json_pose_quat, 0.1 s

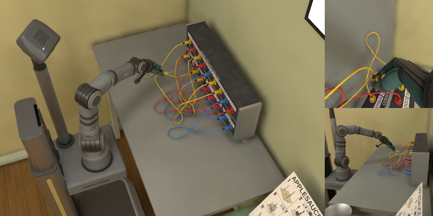R 481 245 95, 68 -25 -69, 19 97 -16, 3, tips 12 28 104, 13 49 105, 6 37 54. Base. Camera 9 -1135 1580, 20 61 -77, 94 -34 -2
{"arm": {"position": [0.481, 0.245, 0.095], "rotation": [0.380, 0.055, 0.916, -0.113], "gripper": 0.003, "thumb": [0.012, 0.028, 0.104], "index": [0.013, 0.049, 0.105], "middle": [0.006, 0.037, 0.054]}, "base": [0.000, 0.000, 0.000]}

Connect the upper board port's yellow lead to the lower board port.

{"arm": {"position": [0.507, 0.272, 0.097], "rotation": [0.385, 0.013, 0.918, -0.096], "gripper": 0.000, "thumb": [0.014, 0.041, 0.100], "index": [0.015, 0.035, 0.100], "middle": [0.006, 0.037, 0.053]}}
